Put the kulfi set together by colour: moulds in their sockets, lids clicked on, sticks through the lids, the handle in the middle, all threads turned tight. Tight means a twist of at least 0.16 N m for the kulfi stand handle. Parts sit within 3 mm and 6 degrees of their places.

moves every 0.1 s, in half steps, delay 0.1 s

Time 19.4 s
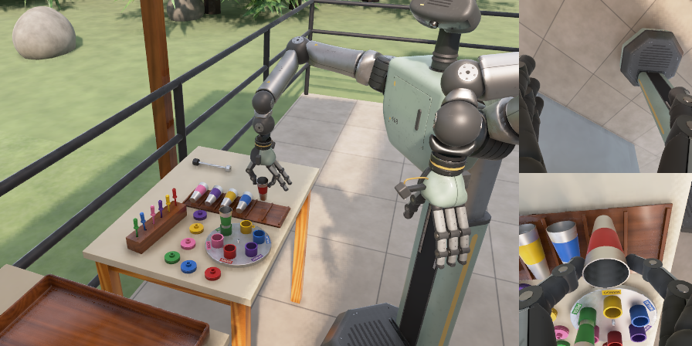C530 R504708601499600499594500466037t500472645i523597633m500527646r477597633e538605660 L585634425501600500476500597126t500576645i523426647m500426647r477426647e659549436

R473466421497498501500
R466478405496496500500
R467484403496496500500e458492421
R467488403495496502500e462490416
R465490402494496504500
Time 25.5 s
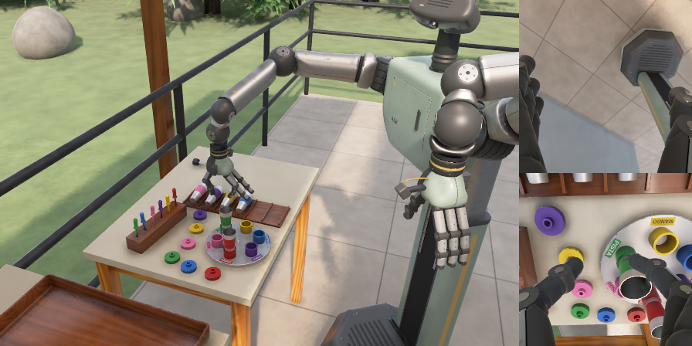C530 R468709585502600503595499469045t500468645i523603629m500531647r477603629e522605623 L585634425501600500476500597126t500576645i523426647m500426647r477426647e660548437

R480522600507504498500
R481524598507502498500
R482524596507502498500
R482528596507502498500
R484532584506502500500e501542503
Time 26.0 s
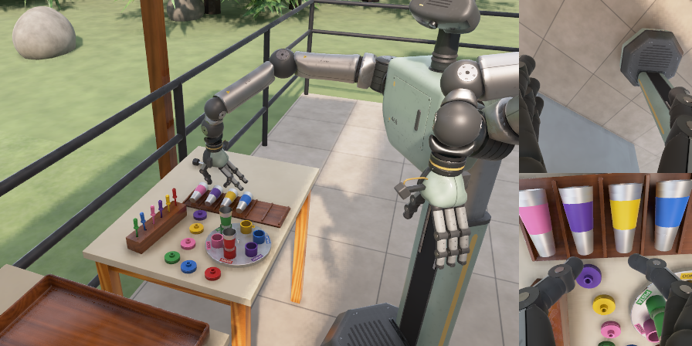C530 R462717612504600509594499467045t500468645i523603629m500531647r477603629e523611628 L585634425501600500476500597126t500576645i523426647m500426647r477426647e659548437

R489532560504502500500e500546494
R496524537e499534491
Re498516493
R501498503
hold
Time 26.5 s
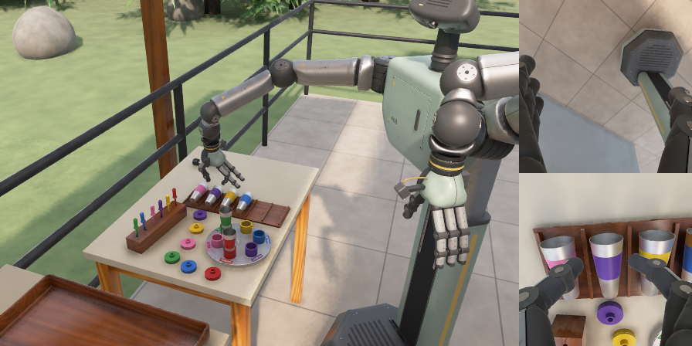C530 R460722621504599511594500466045t500468645i523603629m500531646r477603629e523617628 L585634425501600500476500597126t500576645i523426647m500426647r477426647e659548437

hold
hold
hold
R504500500
R505500498
hold
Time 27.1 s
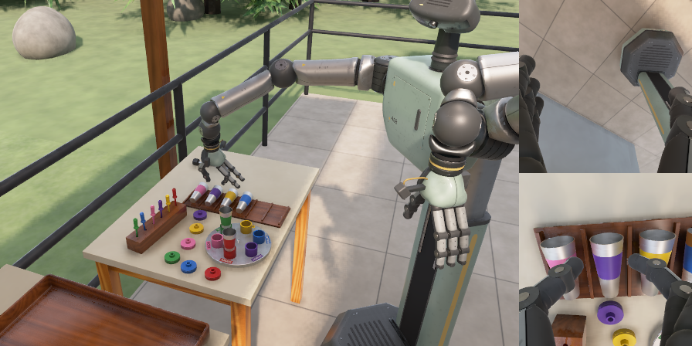C530 R460722621504599511594500466045t500468645i523603629m500531646r477603629e523617628 L585634425501600500476500597126t500576645i523426647m500426647r477426647e659548437

hold
R502498501
R502500501
R502516501500502500500
R504532501
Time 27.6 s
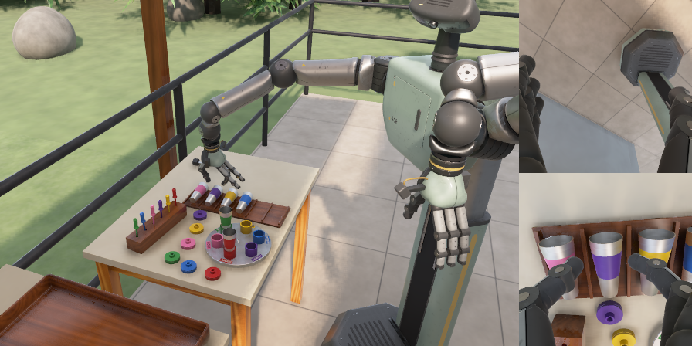C530 R460725620504599511594500465045t500468645i523603629m500531646r477603629e523618627 L585634425501600500476500597126t500576645i523426647m500426647r477426647e659548437

R504542501
R502542501
R502534501
R502522501
hold
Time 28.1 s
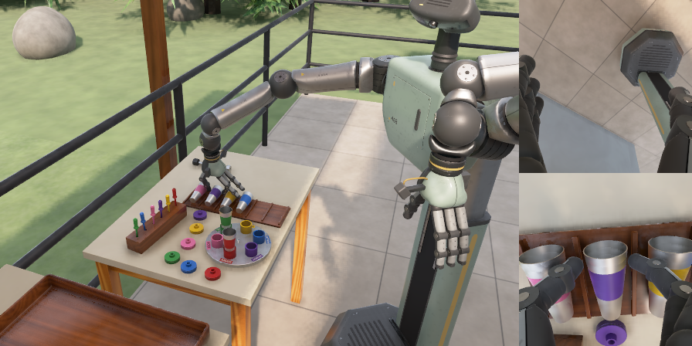C530 R460734621504599511594500465045t500468645i523603629m500531647r477603629e523626622 L585634425501600500476500597126t500576645i523426647m500426647r477426647e659548437

R504500501
hold
hold
R502498501t500502500m500498500
Rt500505500m500495500
Rt500505500
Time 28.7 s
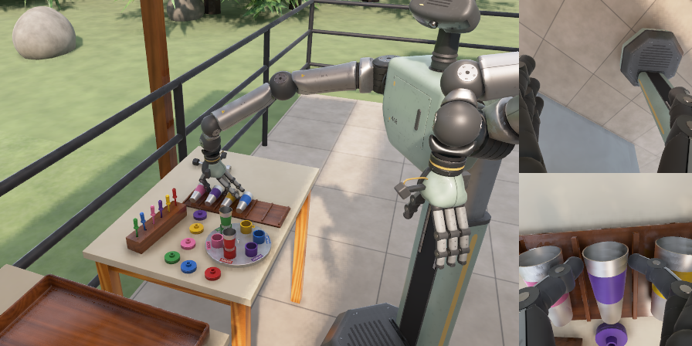C530 R460734620504599511594500465040t500470645i523603629m500528646r477603629e523626622 L585634425501600500476500597126t500576645i523426647m500426647r477426647e659548437

Rt500505500m500495500
Rt500505500m500495500
Rt500502499i500499501m500498499r500499501
R504494501i500498502m500498499r500498502
R504470501t500501499
R502442501i500498502r500498502
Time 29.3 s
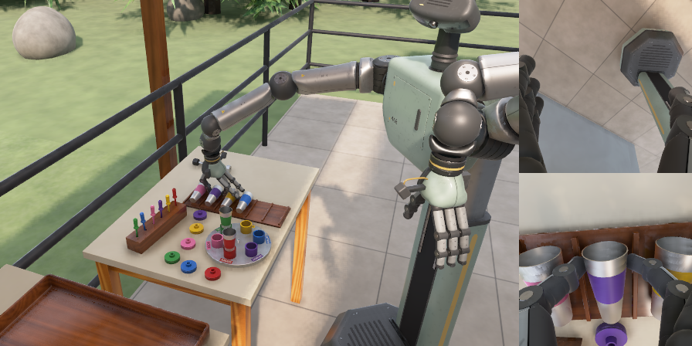C530 R460733621504599511594500465037t500472645i523601630m500527647r477601630e523624624 L585634425501600500476500597126t500576645i523426647m500426647r477426647e659548437

R504418501
R506406500
R510420497
R516440491
R535454471498500499500
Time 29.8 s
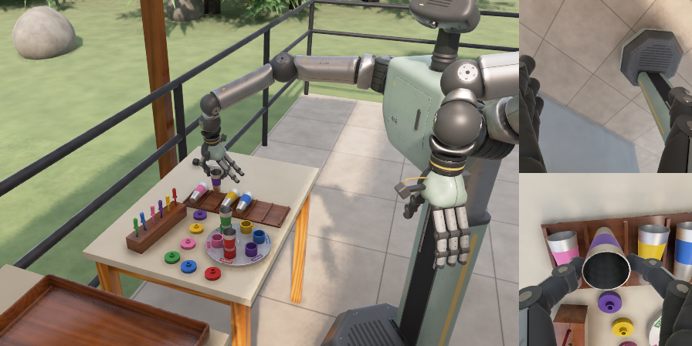C530 R462711620504599511594500465037t500472645i523600632m500527646r477600632e524610633 L585634425501600500476500597126t500576645i523426647m500426647r477426647e659548437

R549460446495498502500
R556468428493498502500
R557474415493498502500e506476511
R555480410493496502500e500470494
R555484410493496502500e498476488
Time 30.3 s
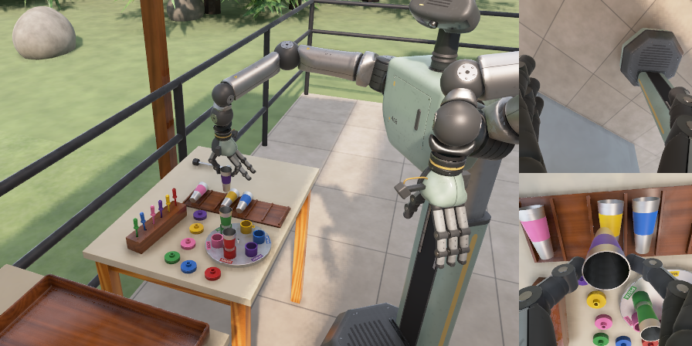C530 R474703602502600506594501467037t500472645i523600632m500527646r477600632e527602639 L585634425501600500476500597126t500576645i523426647m500426647r477426647e659549437

R551488408491496501500
R549492408490496503500
R547492407490498503500
R547494407491498501500
R545496408491496501500
